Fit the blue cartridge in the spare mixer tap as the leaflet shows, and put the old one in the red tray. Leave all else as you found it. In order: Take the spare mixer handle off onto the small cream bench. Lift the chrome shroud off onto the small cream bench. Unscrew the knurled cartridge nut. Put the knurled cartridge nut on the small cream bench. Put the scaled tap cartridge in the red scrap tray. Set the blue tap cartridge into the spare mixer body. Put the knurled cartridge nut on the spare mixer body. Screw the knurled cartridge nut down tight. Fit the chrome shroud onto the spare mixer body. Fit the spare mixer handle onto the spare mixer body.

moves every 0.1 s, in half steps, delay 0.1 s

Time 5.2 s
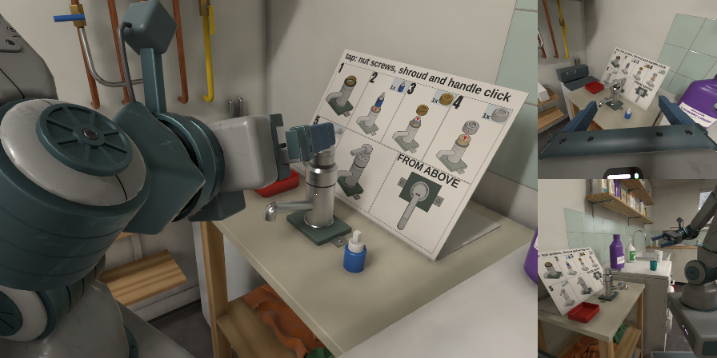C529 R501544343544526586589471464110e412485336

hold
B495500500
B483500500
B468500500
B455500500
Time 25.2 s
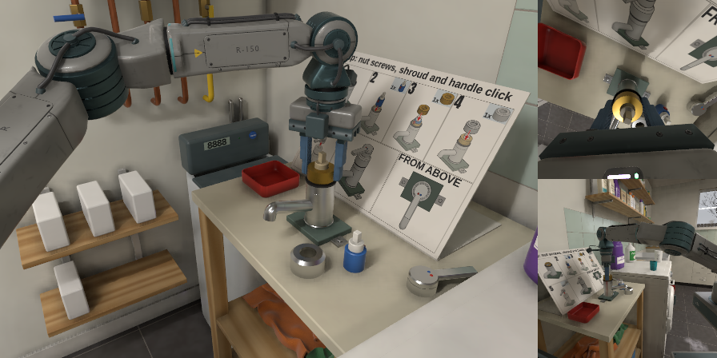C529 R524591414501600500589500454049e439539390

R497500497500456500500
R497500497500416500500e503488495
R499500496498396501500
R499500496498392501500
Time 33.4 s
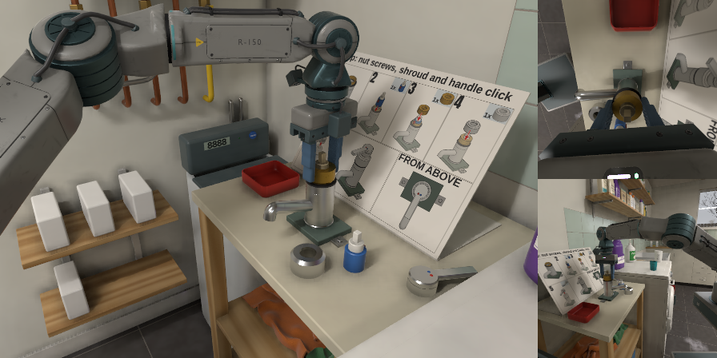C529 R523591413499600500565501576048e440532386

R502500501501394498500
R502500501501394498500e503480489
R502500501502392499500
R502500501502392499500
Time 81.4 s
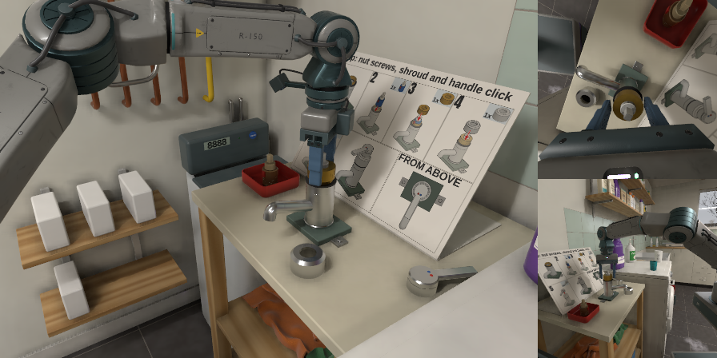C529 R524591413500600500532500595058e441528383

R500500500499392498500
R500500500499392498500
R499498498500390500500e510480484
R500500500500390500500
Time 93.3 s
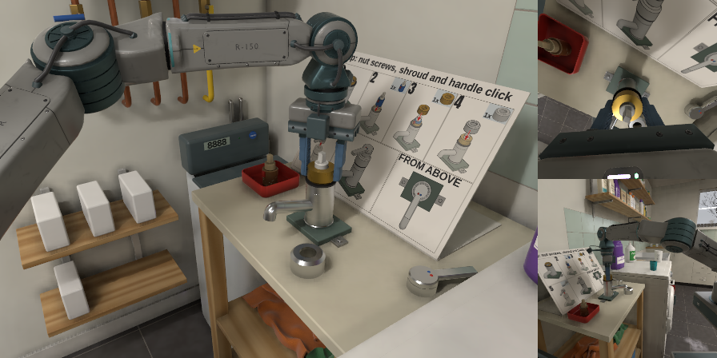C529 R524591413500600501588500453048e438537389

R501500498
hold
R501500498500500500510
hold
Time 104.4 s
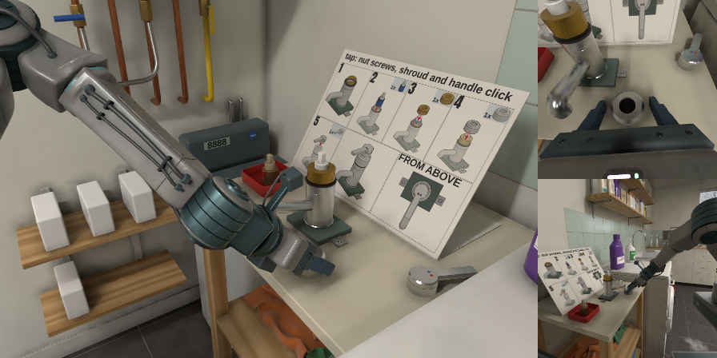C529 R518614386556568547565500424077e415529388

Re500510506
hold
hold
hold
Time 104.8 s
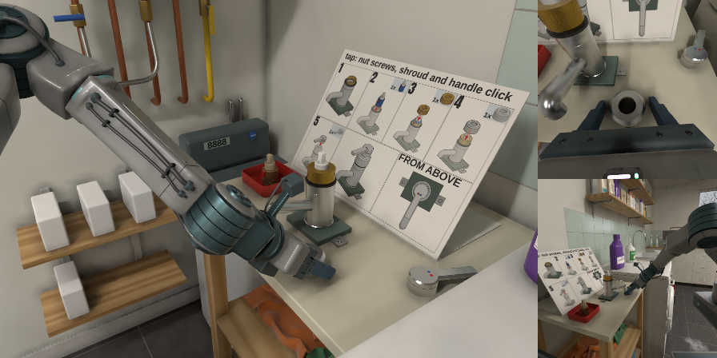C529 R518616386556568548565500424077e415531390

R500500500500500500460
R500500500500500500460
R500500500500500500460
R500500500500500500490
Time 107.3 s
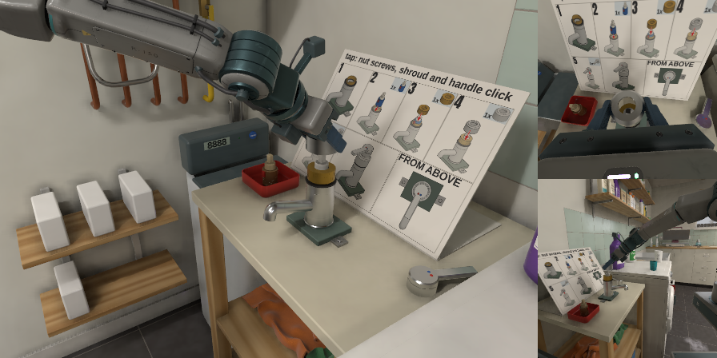C529 R526576416552568552571501429056e410513377

R500538500
R499520498
hold
hold
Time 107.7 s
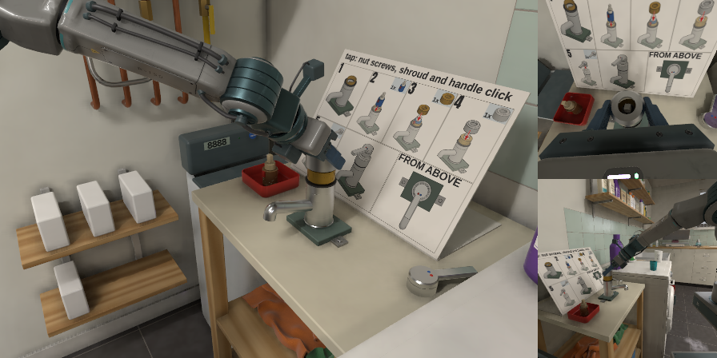C529 R526583416552567553571501429056e411516379

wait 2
R500500500498500499500
R499502502
R499506502e497510509
R501510502
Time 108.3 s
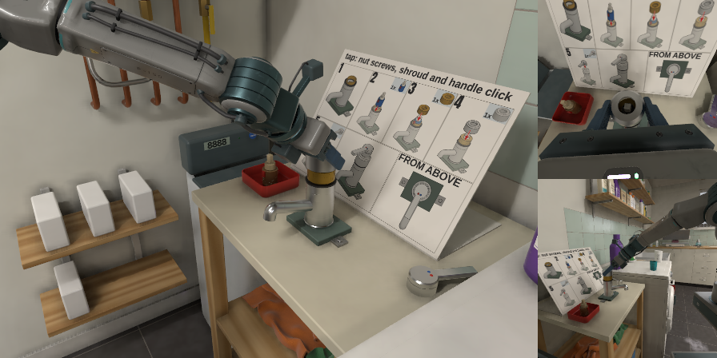C529 R526583416552568552571500429056e411516379

R500512500
R500512500
R501512502
R500512500
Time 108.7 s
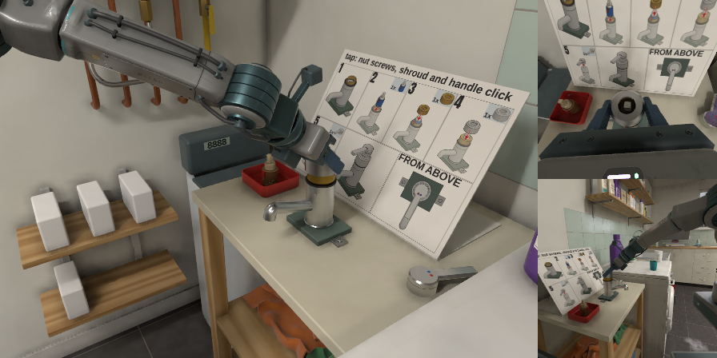C529 R526586416552568552570500429056e411518381

R498512501
R498512501
R500510500
R501512502
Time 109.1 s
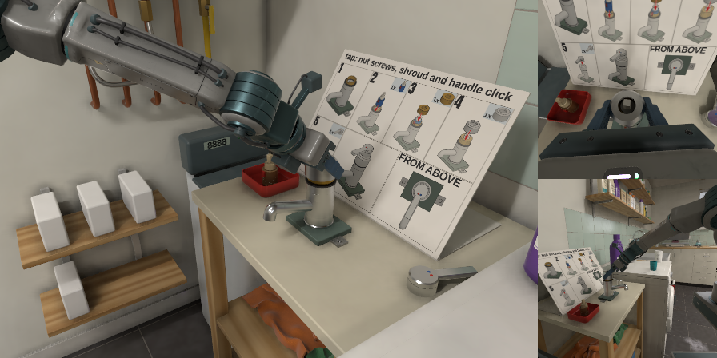C529 R526588416552568552571500429056e411519382

R500512500
R499510502
R499508502
R500500500
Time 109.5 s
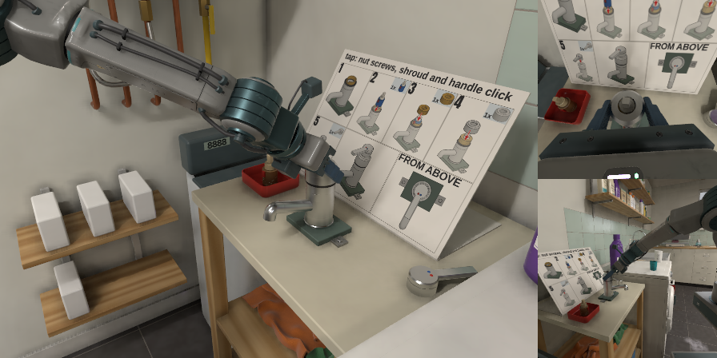C529 R526590416553567552571500429056e412520382

hold
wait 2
R499500502
hold
R499502502
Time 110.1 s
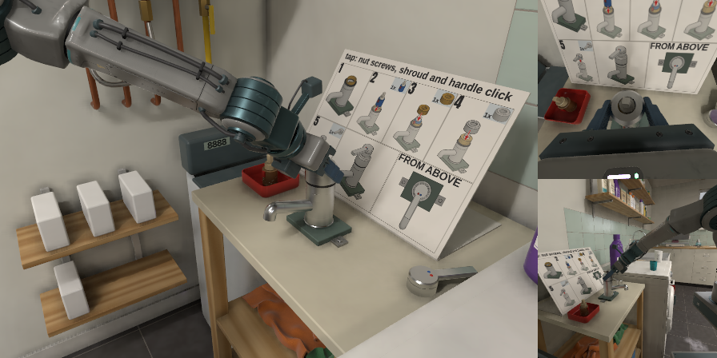C529 R526590416552568552571499429056e412519382

R499510502
R499516502
R499522502
R499526502
hold
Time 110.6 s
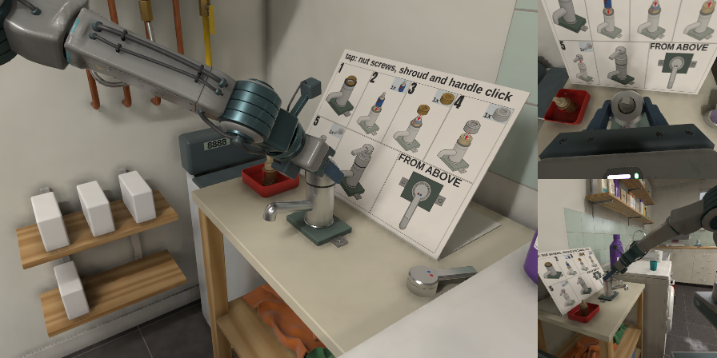C529 R526590415553567552570500429056e412520382

hold
R497516503
R497510503
R497504503
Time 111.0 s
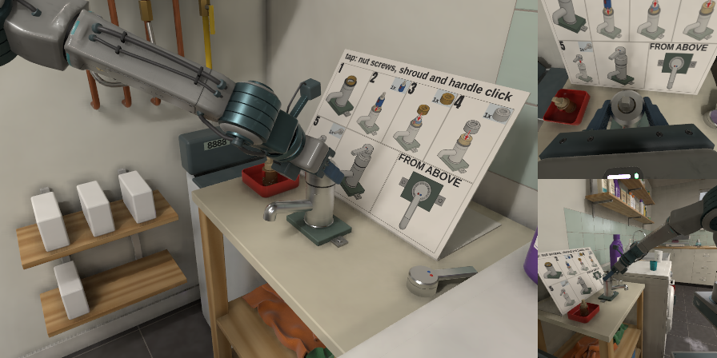C529 R526590415553566552570499429056e412520382

R497500503
hold
hold
hold
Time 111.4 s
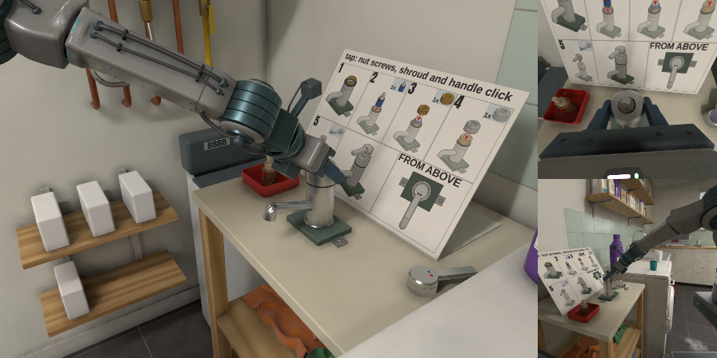C529 R526590415553567552570499429056e412519382

R499498502
hold
hold
R500500500500500500500
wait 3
R498500501500500500520
hold
R500500500
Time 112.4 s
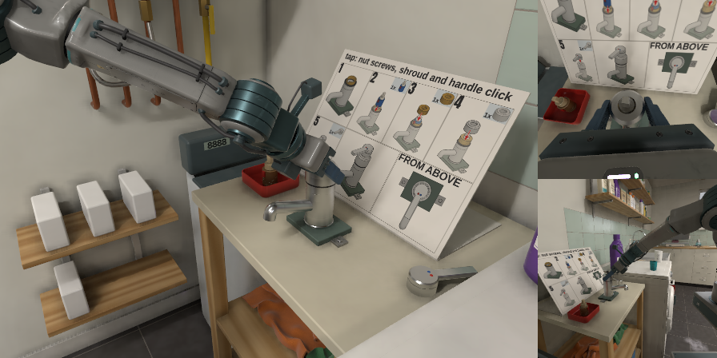C529 R526590416553567552571499429074e412519382

hold
R502492499
R500474500
R496452495496496499500
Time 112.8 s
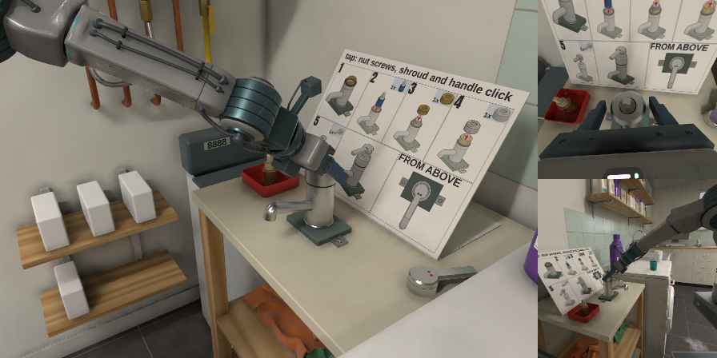C529 R526589416553567552570499429076e412519382

R490434486486486494500e483468472
R486424475474472489500e481470472
R486426469459458483500
R497436461451446481500
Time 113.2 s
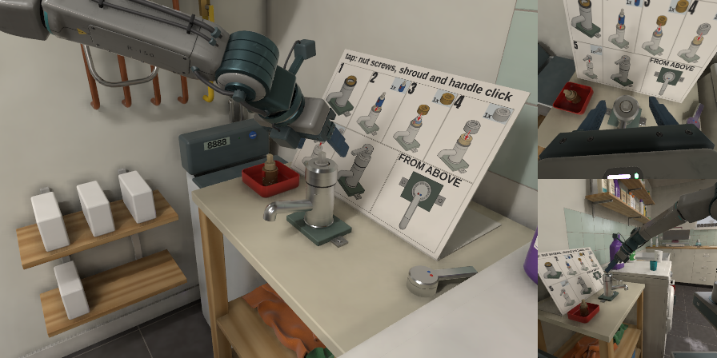C529 R523573411549573548582481446076e408511375

R508452456449440482500
R521470450451438481496
R531490449453438483500e552490491
R537506449456436486496e561498496
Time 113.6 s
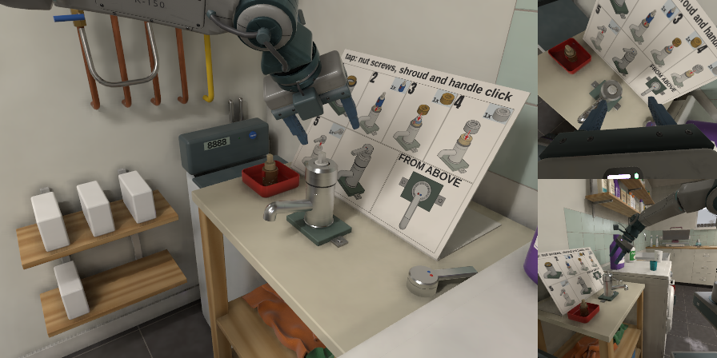C529 R526566402541582540591459491072e413507371

R541522454457434488500
R541530456459432489496
R540536461462430491500
R539540463463430494496e569518500
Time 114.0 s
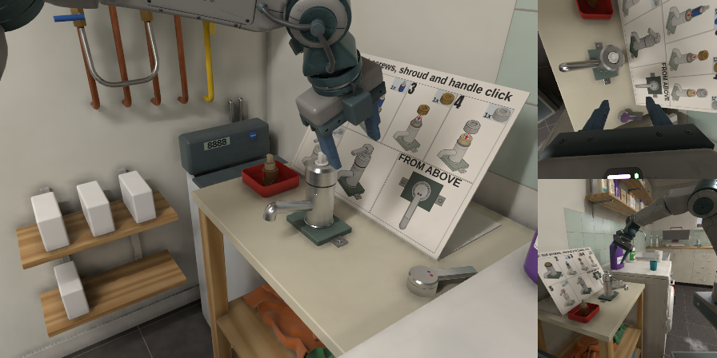C529 R535572391529591529573459554065e431507370

R538542466465428496500e570524502
R537544470468426497500e568524498
R537546470470426498500e568526496
R537548470471426500500e568530496
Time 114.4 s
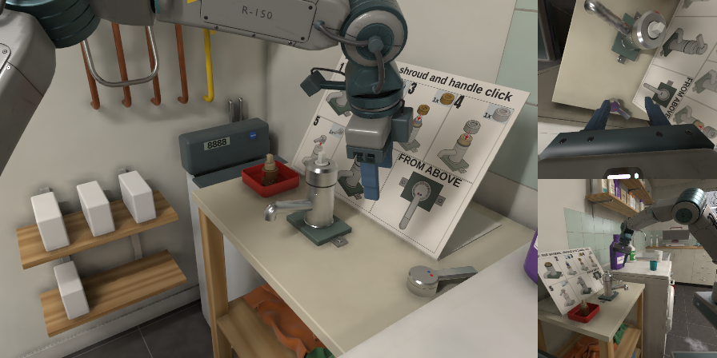C529 R543580385519596520538475589061e442511370

R536548473474424504500e567534495
R536548473476424505497e569538492
R536552473479424506497e568542490
R538560472482428510500e569546488
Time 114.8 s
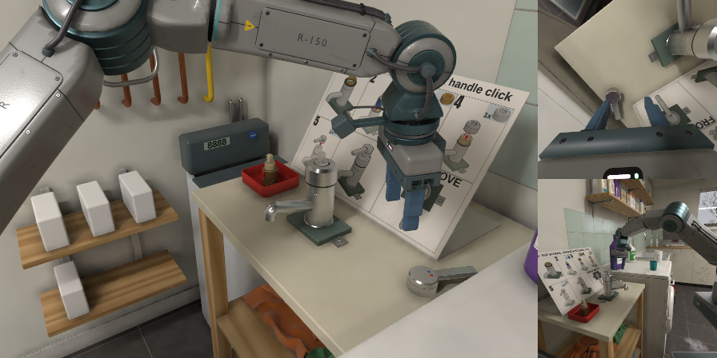C529 R551592378506600507476495597058e460521368

R541566471486442508500e568552490
R541566475491460505500
R525554486497478503500
R512534492
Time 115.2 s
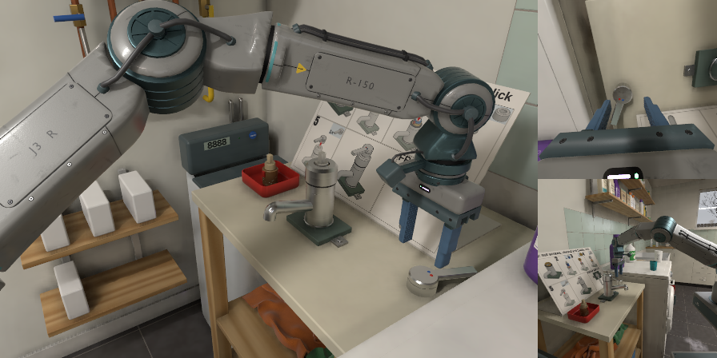C529 R559606373499600500447499585058e472531366

R504514499
hold
R500500500
hold
hold
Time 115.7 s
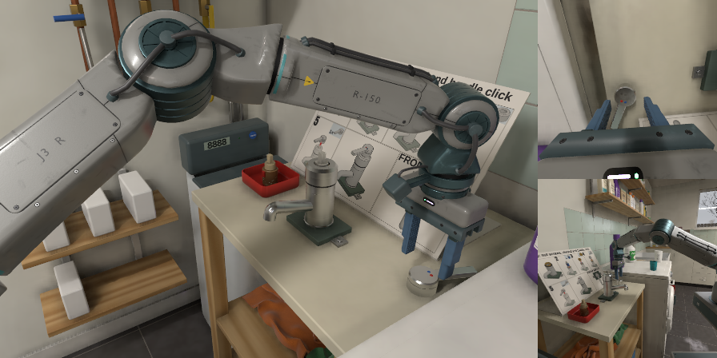C529 R559608373500600501447499585058e473532366

R499512498
R498526494498500499500
R498536492
R498536494
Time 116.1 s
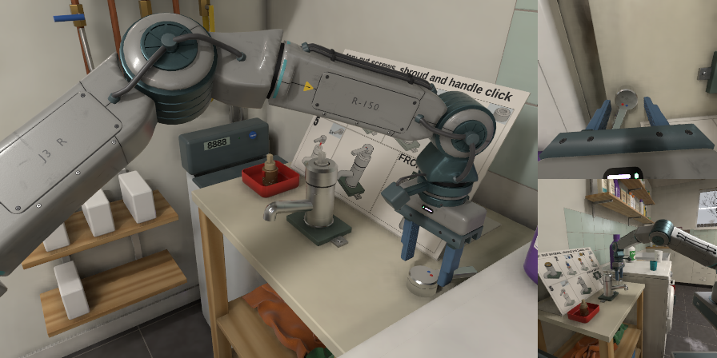C529 R559611372500600499447500584058e473532367

R499530496
R499524498
R499514498
hold
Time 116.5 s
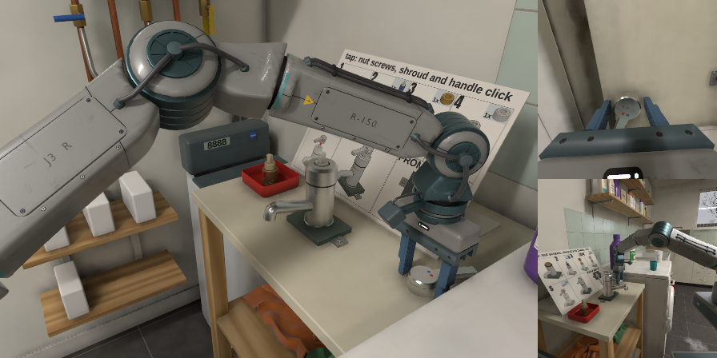C529 R559617371500600500447500585058e474534367

R500500500
R500500500500500500460
R500500500500500500460
R500500500500500500460
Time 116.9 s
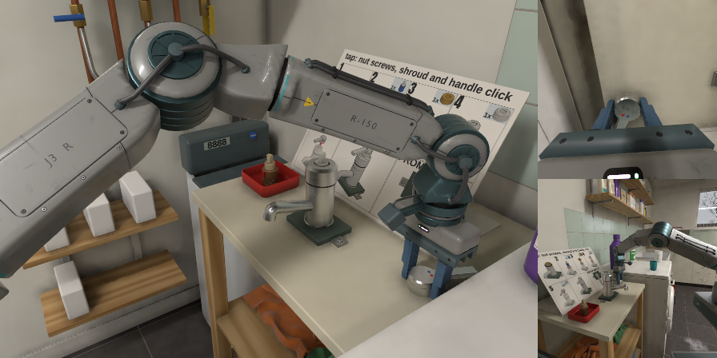C529 R559618371500600500447500585043e474535367

R500498500500500500490
R500498500500500500490
R500498500500500500490
hold
R500500500
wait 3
R500478500
R500458500500504500500
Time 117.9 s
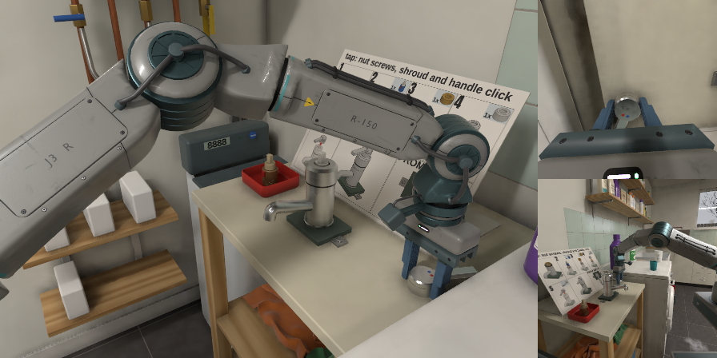C529 R559616371500600499447500585043e474534367

R497446503500512500500e487482500
R492446509500524500500e483486505
R482448522500544500500e474486512
R474450531500562500500e470488517
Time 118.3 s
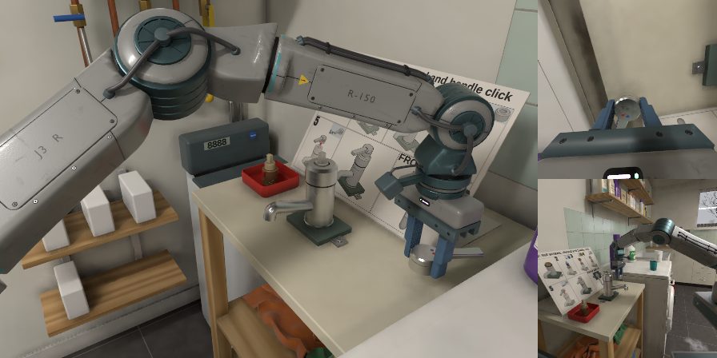C529 R558606372500600499459501591043e471531367

R469456536500574500500e467490522
R469460536501582502500e467494522
R470460538501584502500e469498522
R468462539501584502500e469498522
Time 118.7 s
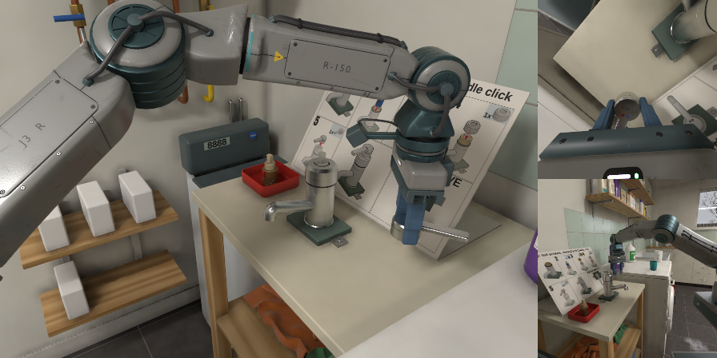C529 R551597380500600499514501599043e464529372

R466464539500584500500e466498520
R468464539500584500500e468498518
R468464539500584500500e470500519
R468466539501584502500e472502519
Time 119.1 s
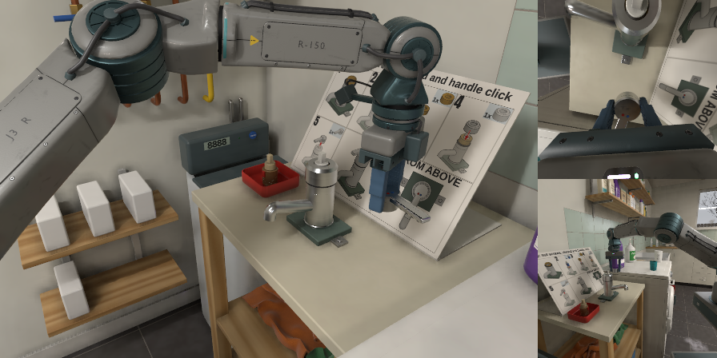C529 R544589389500600499569501572043e457529376

R466468539501584502500e472504517
R466468539500584500500e474504516
R466466541500584500500e473504514
R466468541501582502500e475504514
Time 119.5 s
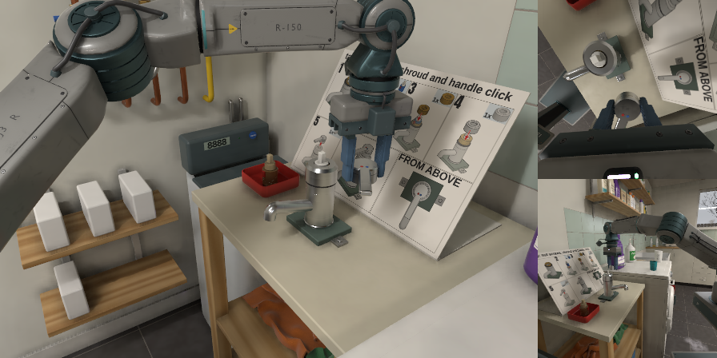C529 R537582397500600500598500517043e451529380

R463470544501582502500e475504514
R462472547500580500500e473504514
R459478550500566500500e471506515
R458488548501546502500e473506514
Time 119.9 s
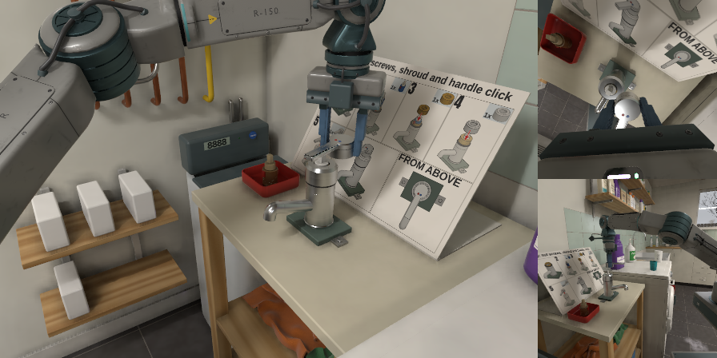C529 R529576407500600500591500459043e446530383

R470506534500526500500
R486518517500510500500
R497516505
hold
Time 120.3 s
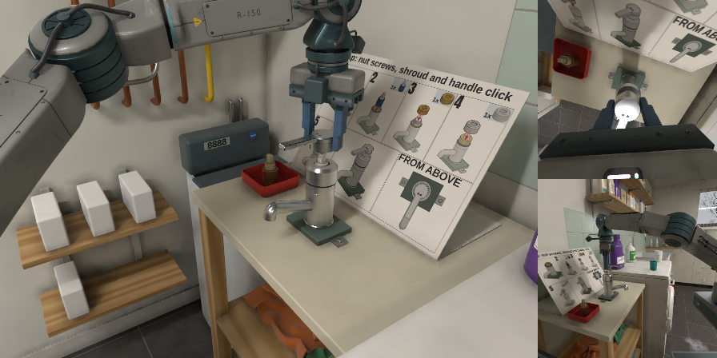C529 R524578414500600500583500445043e441532386

hold
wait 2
R499500496
R499504496
R499508496
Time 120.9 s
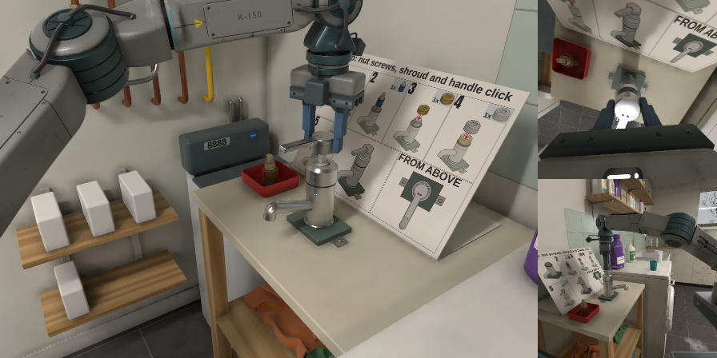C529 R524578413500600500583501445043e440532386

R499510498
R500508500
hold
hold
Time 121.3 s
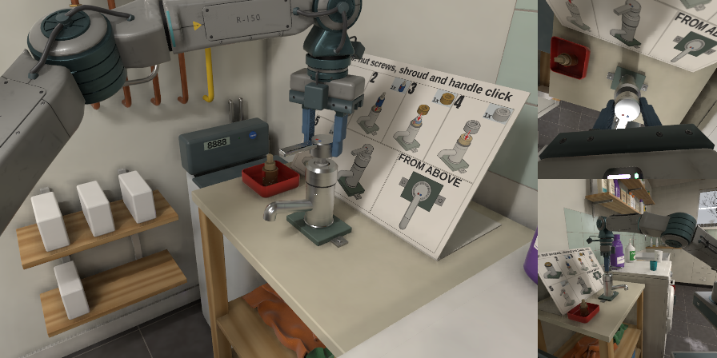C529 R524579413500600500583500445043e440532386

hold
R501504502
R501504504
hold
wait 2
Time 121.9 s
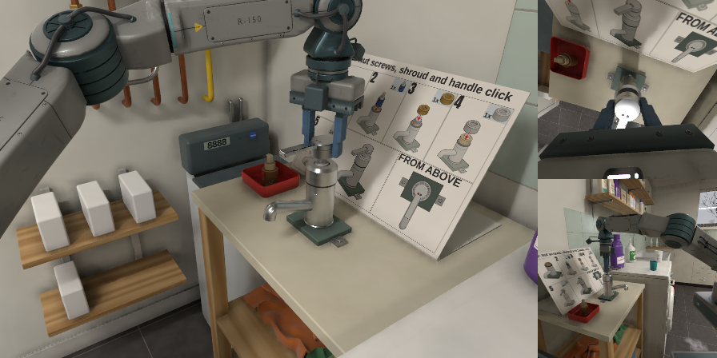C529 R524580413499600500583500445043e441533386

hold
R500504500
R500508500
R500514500
R499514498
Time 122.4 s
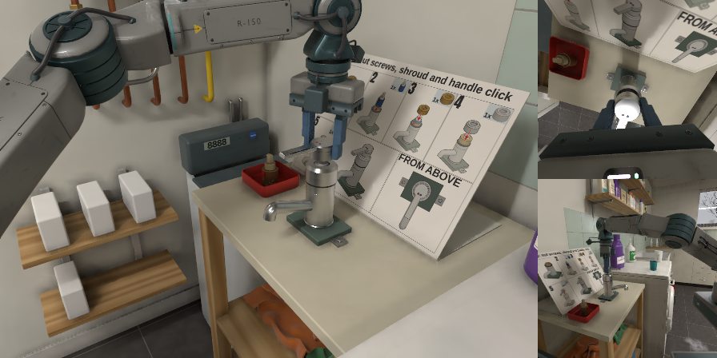C529 R524581413500600500583500445043e440533386

R500514500
R500512500
R500516500500500500500
R500520500
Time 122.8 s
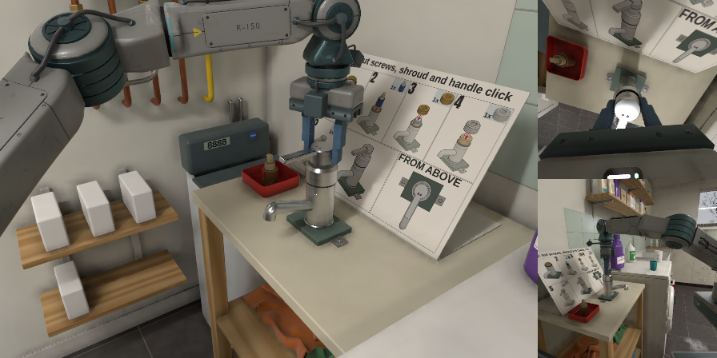C529 R524583413500600500583500445043e440533387

hold
hold
R500512500
R500508500
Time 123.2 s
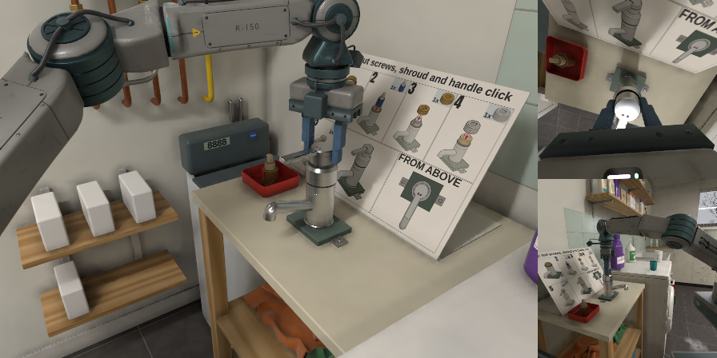C529 R524583413501600500583500445043e440533387

R500504500
R500500500
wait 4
R500498500
hold
hold
R500498500500500500527
hold
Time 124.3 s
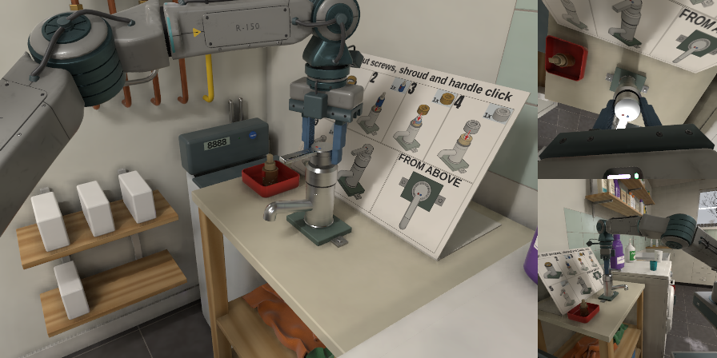C529 R524583413500600500583500445046e439533387

R500500500
hold
R500490500502500499500
R501470502506500498500e496490495
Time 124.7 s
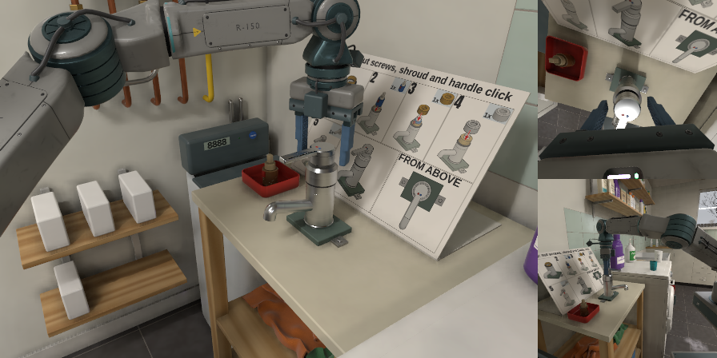C529 R524582413501600501583500445070e439533387

R499450498509500495500
R495436497512500492500
R489440493517502489505
R488462489520506484500
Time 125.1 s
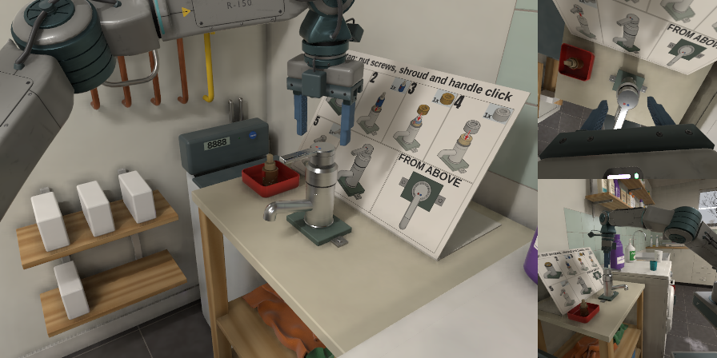C529 R523571413505600508583500445070e437528385

R485482486523510480509
R479488479525510478500e417472494
R476488474527510477506e413474488
R474488474527510477500e416472483
